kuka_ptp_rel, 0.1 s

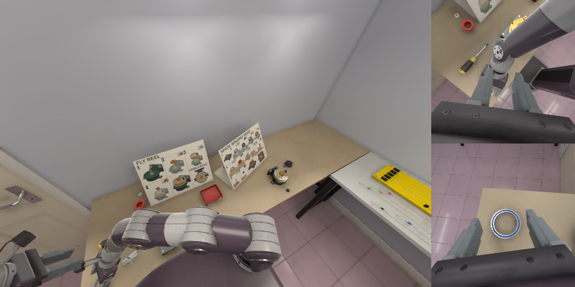R joints -60 77 11 58 86 28 56, 270 383 61, -17 64 -75, 96 27 1, 76. L joints 55 6 8 129 33 56 42, 275 319 341, 24 -44 -87, -87 -50 1, 35. Torso joints 805. Base. Camera 15 -34 886, 65 -33 -69, -45 -89 0

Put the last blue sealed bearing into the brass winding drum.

R: PTP_REL {A1 -0.33, A2 1.62, A3 -0.83, A4 -1.26, A5 -0.66, A6 -0.15, A7 1.06}
L: PTP_REL {A1 0.02, A2 0.02, A3 0.02, A4 -0.05, A5 -0.01, A6 0.03, A7 0.00}
